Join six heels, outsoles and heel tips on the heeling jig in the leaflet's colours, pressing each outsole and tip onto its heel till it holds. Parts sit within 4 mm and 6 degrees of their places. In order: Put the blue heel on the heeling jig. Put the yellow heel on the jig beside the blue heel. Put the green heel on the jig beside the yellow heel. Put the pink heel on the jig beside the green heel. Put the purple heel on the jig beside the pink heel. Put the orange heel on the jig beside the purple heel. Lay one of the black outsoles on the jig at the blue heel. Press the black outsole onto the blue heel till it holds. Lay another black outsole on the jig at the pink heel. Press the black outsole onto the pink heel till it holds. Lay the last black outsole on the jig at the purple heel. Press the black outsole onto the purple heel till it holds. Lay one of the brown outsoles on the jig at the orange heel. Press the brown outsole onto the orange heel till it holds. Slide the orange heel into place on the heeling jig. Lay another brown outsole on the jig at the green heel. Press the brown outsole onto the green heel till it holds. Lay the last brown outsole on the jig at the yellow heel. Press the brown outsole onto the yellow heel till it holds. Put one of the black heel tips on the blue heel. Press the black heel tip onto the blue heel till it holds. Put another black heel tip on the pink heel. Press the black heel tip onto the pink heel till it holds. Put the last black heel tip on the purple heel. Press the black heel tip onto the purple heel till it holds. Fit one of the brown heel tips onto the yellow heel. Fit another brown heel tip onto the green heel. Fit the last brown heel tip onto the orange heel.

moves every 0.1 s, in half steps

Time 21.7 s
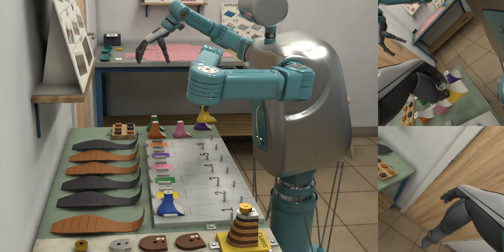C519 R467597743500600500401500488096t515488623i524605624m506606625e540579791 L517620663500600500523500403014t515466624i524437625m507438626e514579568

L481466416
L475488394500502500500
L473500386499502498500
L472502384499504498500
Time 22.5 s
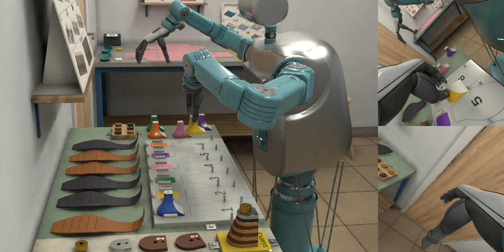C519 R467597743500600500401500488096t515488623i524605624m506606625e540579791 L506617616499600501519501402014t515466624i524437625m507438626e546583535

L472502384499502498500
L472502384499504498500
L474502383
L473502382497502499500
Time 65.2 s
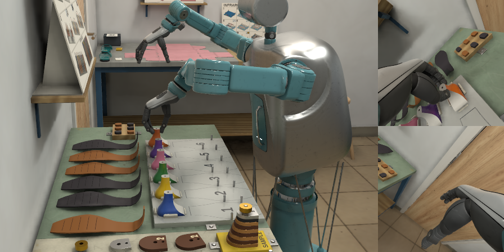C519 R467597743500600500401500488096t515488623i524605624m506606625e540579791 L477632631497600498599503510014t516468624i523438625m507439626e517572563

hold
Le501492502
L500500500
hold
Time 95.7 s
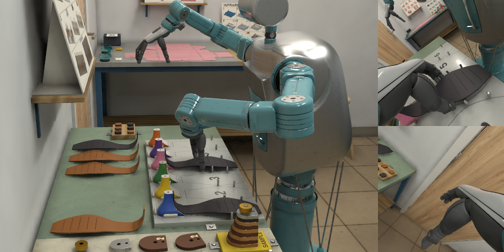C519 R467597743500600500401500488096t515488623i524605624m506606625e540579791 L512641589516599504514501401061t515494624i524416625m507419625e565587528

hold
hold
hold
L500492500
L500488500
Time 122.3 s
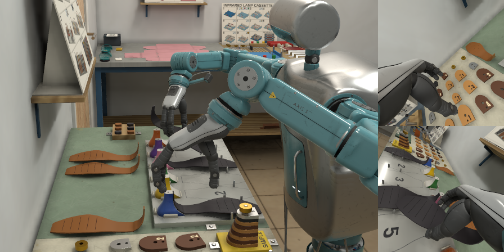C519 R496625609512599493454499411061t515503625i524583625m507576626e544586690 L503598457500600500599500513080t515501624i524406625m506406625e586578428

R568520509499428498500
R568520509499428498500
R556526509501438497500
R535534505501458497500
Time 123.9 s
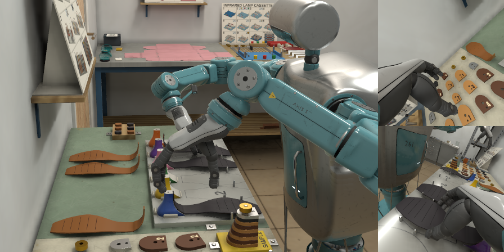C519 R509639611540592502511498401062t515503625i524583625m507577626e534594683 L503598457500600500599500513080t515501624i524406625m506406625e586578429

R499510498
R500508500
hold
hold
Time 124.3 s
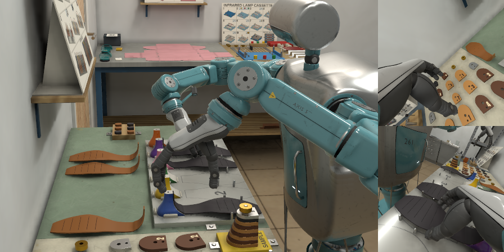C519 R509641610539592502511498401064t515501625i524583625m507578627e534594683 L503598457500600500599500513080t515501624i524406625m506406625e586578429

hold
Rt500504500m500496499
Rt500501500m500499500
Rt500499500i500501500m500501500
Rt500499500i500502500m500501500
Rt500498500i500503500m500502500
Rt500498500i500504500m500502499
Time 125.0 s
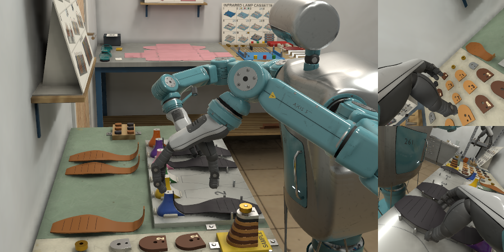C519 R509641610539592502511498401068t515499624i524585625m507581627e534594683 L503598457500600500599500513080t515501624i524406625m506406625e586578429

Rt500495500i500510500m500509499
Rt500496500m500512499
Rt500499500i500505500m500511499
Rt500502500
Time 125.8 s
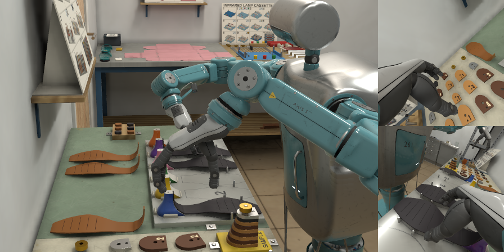C519 R507637610536593500510496401079t515499624i523593626m507594626e534593683 L503598457500600500599500513080t515501624i524406625m506406625e586578428

R438476457474502543500
R431486452473504548500
R443502461477504541500
R465522479486502524500
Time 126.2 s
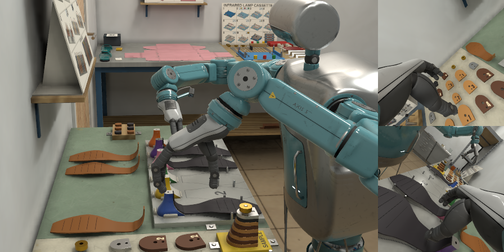C519 R493634600506598482512482402078t515500625i523593626m507594626e533594683 L503598457500600500599500513080t515501624i524406625m506406625e586578428

R483532491
R495530499
R500524500
R501526502e504502502
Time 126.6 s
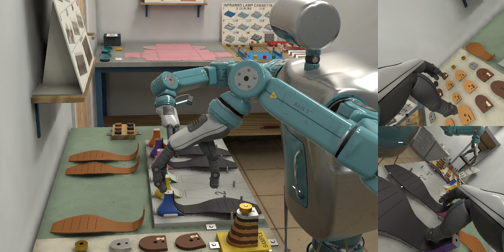C519 R491638599502598480512480403078t515500624i523593626m507594626e533596682 L503598457500600500599500513080t515501624i524406625m506406625e586578429

R498528501
hold
hold
Rt499500500
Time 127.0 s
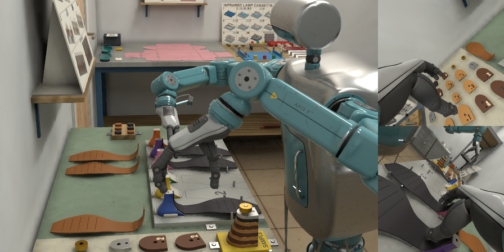C519 R491638599501598482512482402078t516501624i523593626m507594626e533595682 L503598457500600500599500513080t515501624i524406625m506406625e586578429

R501524502
R501516502
R501502502t498499500
R508486507495498496500
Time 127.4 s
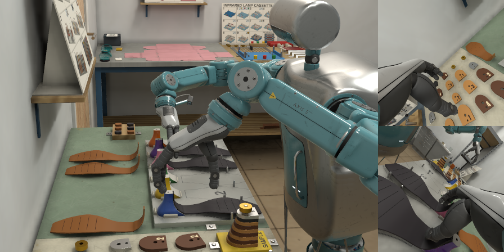C519 R491638599502598482512482402077t515501624i523593626m507594626e533595682 L503598457500600500599500513080t515501624i524406625m506406625e586578428

R525472515501500495500
R547474528511500491500
R567492544521498488500t501500500
R572512548525498488500
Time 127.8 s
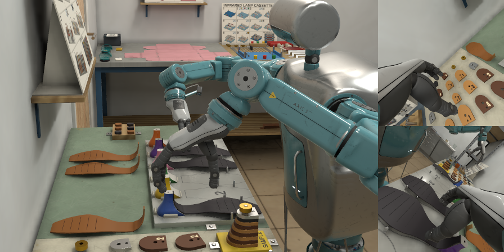C519 R502635607508599493512492401078t515500624i523593626m507594626e538592686 L503598457500600500599500513080t515501624i524406625m506406625e586578428

R562524543523498489500
R542530529516500491500
R519532512
R504524502
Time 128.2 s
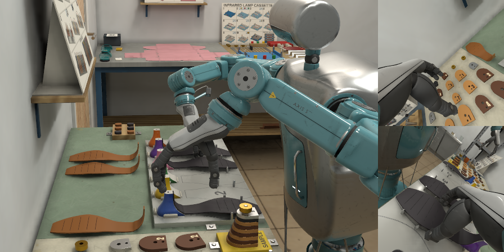C519 R510641612513599502511500401078t515500624i523593626m507594626e543592689 L503598457500600500599500513080t515501624i524406625m506406625e586578428

R500512500
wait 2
Rt500503500i500498500m500498500
Rt500505500i500496500m500495500
Rt500505500
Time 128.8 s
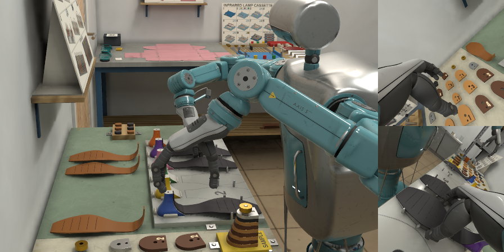C519 R510642612513599502512500401074t515502624i523592626m507592626e543592689 L503598457500600500599500513080t515501624i524406625m506406625e586578428

Rt500505500i501500500m500495500
Rt500500501m500495500
Rt500499500i500501500m500495500
Rt500499500m500495500
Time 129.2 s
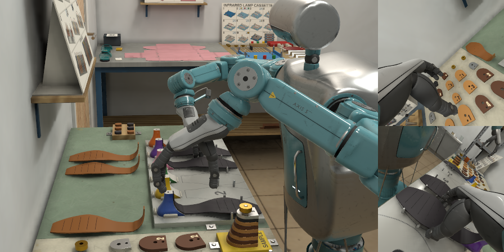C519 R509642612513599502512500401071t515503625i524592625m507586626e543592689 L503598457500600500599500513080t515501624i524406625m506406625e586578428

Rt500498500m500495500
Rt500502500i500498500m500499499
Rt500506500i500497500m500498499
hold
R500494500t500506500i500497500m500496499
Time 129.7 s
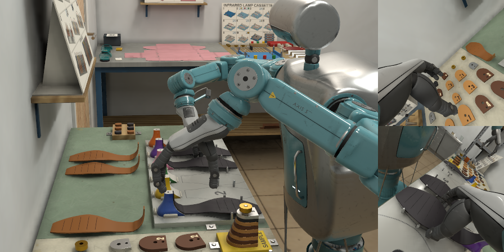C519 R509642612513599502512500401069t515504624i524591625m507584625e543592689 L503598457500600500599500513080t515501624i524406625m506406625e586578428

R500488500t500506500i500496500m500495499
R500486500
R500488500
R500492500t501507500m500496500
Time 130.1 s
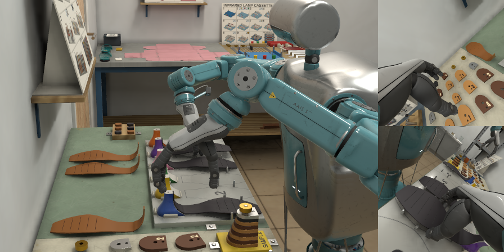C519 R509639612513599502512500401068t515504624i524590625m507583625e543592689 L503598457500600500599500513080t515501624i524406625m506406625e586578428

hold
hold
hold
R499506498
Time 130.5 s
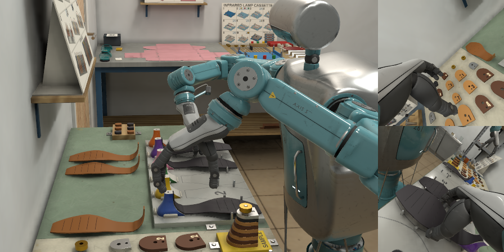C519 R509639612513599502512500401068t515504624i524590625m507583625e543592689 L503598457500600500599500513080t515501624i524406625m506406625e586578428

R499510498
R499512498
R500512500
R500508500
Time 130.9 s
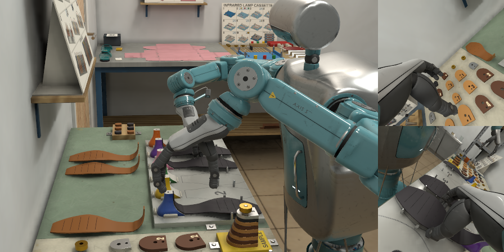C519 R509641612513599502512500401068t515504624i524590625m507583625e543592689 L503598457500600500599500513080t515501624i524406625m506406625e586578428

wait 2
Rt500505500i500498500m500497499
Rt500502500i500499500m500499500
Rt500499500i500501500m500501500
Rt500499500m500502500
Rt500498500i500502500m500502500
Rt500498500i500503500m500503500
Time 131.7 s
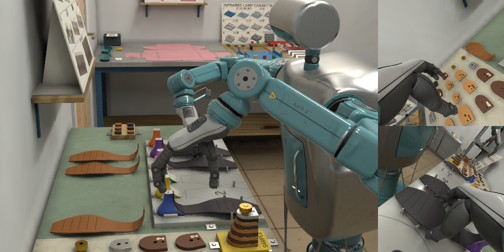C519 R509641612513599502512500401072t515502624i524592625m507585625e543592689 L503598457500600500599500513080t515501624i524406625m506406625e586578428

Rt500495500i500506500m500507500
Rt500497500i500503500m500509500
Rt500499500i500501500
Ri500499500
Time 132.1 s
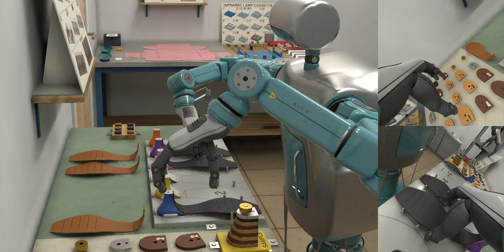C519 R509641612513599502512500401081t515498624i524595625m507594625e543592689 L503598457500600500599500513080t515501624i524406625m506406625e586578429

R500498500
R497482499e498488501
R493462500500508500500
R468452498500536500500
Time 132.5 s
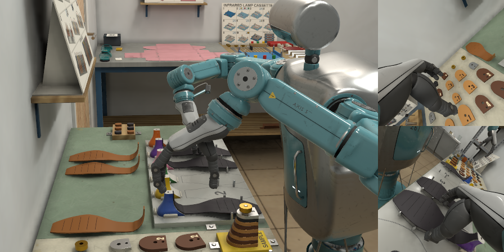C519 R508636611513599501506500400080t515499624i524594625m507594625e542590689 L503598457500600500599500513080t515501624i524406625m506406625e586578428

R444456495500564500500
R429466493500582500500
R423478491500588500500
R423484491498590501500
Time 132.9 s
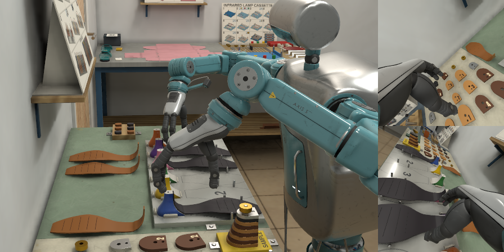C519 R493630610512599494449501414080t515499624i524594625m507594625e543588690 L503598457500600500599500513080t515501624i524406625m506406625e586578428

R422486492498592501500
R418488494498592501500e468490481
R415490496501592502500
R407494503501592502500
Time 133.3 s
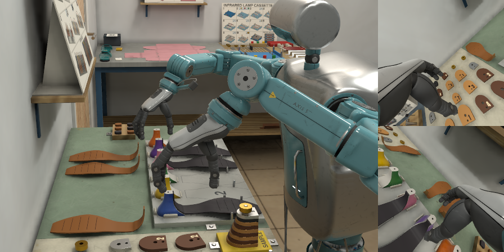C519 R475627609506599488407501464080t515499624i524594625m507594625e537587686 L503598457500600500599500513080t515501624i524406625m506406625e586578429

R399502510499592503500
R399506513499592503500
R406510513501592502500e429502430
R421512507503592501500e430500420
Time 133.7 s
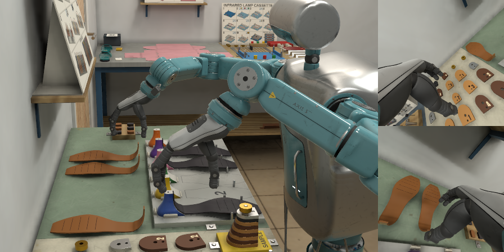C519 R454628611497599486405501530080t515499624i524594625m507594625e523588674 L503598457500600500599500513080t515501624i524406625m506406625e586578429

R434512502504592502500e433502409
R448514493502592503500e438504402
R456516488501592502500
R460516486503592501500
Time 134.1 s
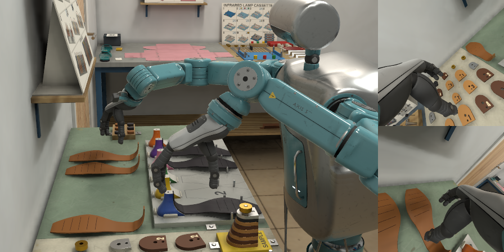C519 R443631610488599491445501583080t515499624i524594625m507594625e510588653 L503598457500600500599500513080t515501624i524406625m506406625e586578429

R464518486503588501500
R477526488503570501500
R486532492503546501500
R494522497503524501500
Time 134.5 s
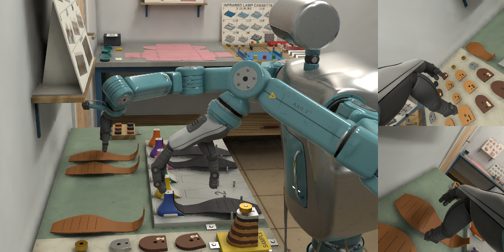C519 R438636608486599498486500599080t515499624i524594625m507594625e504591632 L503598457500600500599500513080t515501624i524406625m506406625e586578428

R497508499500508500500
hold
hold
hold
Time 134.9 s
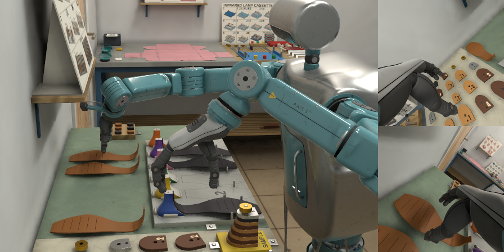C519 R438637608485599498488500599080t515499624i524594625m507594625e504591630 L503598457500600500599500513080t515501624i524406625m506406625e586578429

R499514498
R498526497
R498534497501498502500
R499534498e499510498
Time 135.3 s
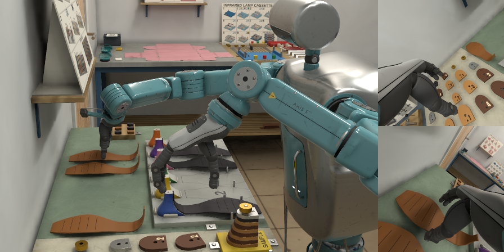C519 R437642608485599499487499599080t515499624i524594625m507594625e504594629 L503598457500600500599500513080t515501624i524406625m506406625e586578428

R500532500
R500522500
R500512500
hold
hold
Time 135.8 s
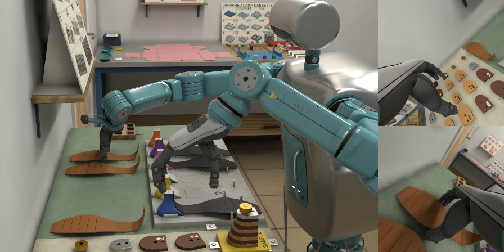C519 R437646608485599499487499599080t515499624i524594625m507594625e504595629 L503598457500600500599500513080t515501624i524406625m506406625e586578428

R500500500
R500498500
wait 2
Rt500507500i500495500m500495500
hold
Rt500507500i500495500m500495500
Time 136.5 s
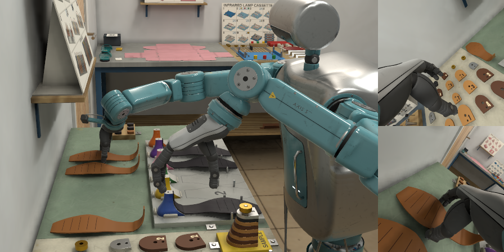C519 R437646608485599499487499599073t515503624i524591625m507591625e504595629 L503598457500600500599500513080t515501624i524406625m506406625e586578428

Rt500501500i500499500m500495500
Rm500495500
Rm500495500
Rm500495500
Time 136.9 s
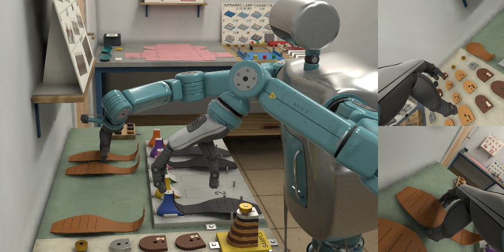C519 R437646608485599499487499599070t515504624i524591625m507586625e504595629 L503598457500600500599500513080t515501624i524406625m506406625e586578428

Rm500495500
Rm500495500
Rt500506501i500498501m500499500
Rt500510500i500496500m500499499
hold
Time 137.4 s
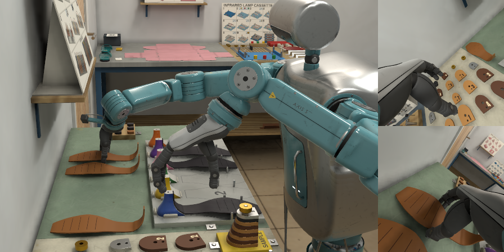C519 R437645608485599499487499599067t515505624i524590626m507583625e504595629 L503598457500600500599500513080t515501624i524406625m506406625e586578428

R500488500t500508500m500497499
R500468500t500506500
R501450502500488500500
R505440504500466500500
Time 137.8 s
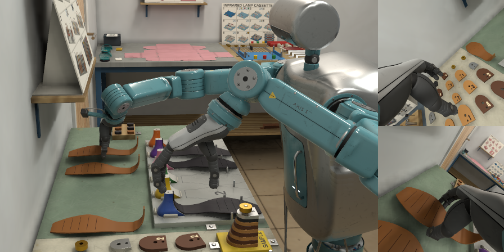C519 R437640608485599498484499599065t515507624i524590625m507583625e504593631 L503598457500600500599500513080t515501624i524406625m506406625e586578428

R511444507500446500500t501507500i499495500m500496500
R514462508502432499500
R515478510502426499500e527484591
R515484510499424498500e534486591
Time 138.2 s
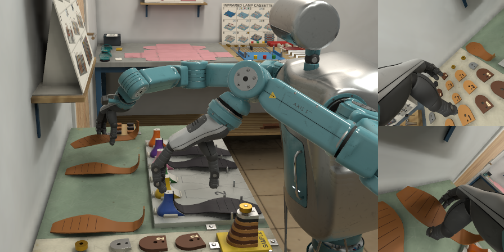C519 R440631609487599493441498581063t515507624i523588625m507582625e508589649 L503598457500600500599500513080t515501624i524406625m506406625e586578429

R521486513499424498500e541492590
R527486514499424498500e545496585
R537486520499424498500e555496586
R549484525499424498500e567496588
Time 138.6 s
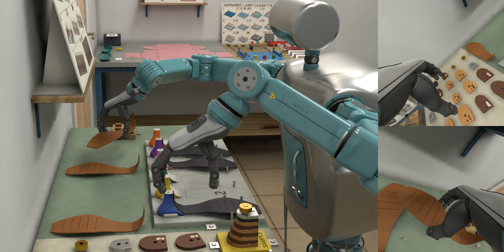C519 R446628612494599487407499537062t515507624i523588625m507582625e518587667 L503598457500600500599500513080t515501624i524406625m506406625e586578428

R567484532497424499500e579496588
R586482540497424499500e593494589
R595484544499424498500
R598484545499424498500t499507500i501495501m500496500
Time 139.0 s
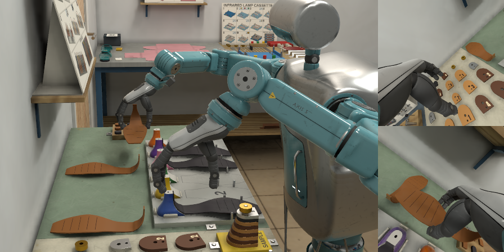C519 R464624620501599486402499481060t516509624i523587625m507581625e536586685 L503598457500600500599500513080t515501624i524406625m506406625e586578429

R596488541499424498500
R590496536499424498500
R583506528499424498500
R576514523499424498500t501507500
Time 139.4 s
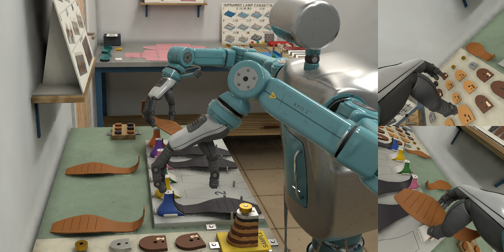C519 R483623628508599489427499432059t514509624i524586626m507580625e552585694 L503598457500600500599500513080t515501624i524406625m506406625e586578429

R572516521501424497500
R571520519500422496500
R570522517500422496500
R569522515501424497500
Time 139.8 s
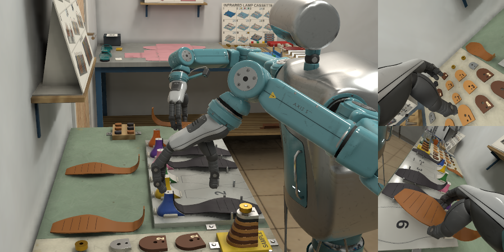C519 R499627632512599496475499403058t515509624i524586626m507580625e556586695 L503598457500600500599500513080t515501624i524406625m506406625e586578429

R561526513501434497500
R544534509501452497500
R525530507501472497500
R509516504
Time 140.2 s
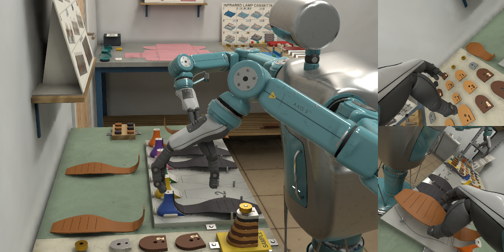C519 R509633634513599501511499401058t515510624i524586626m507580625e556587695 L503598457500600500599500513080t515501624i524406625m506406625e586578428

R503504501499498498500
hold
hold
R493508500501502497500
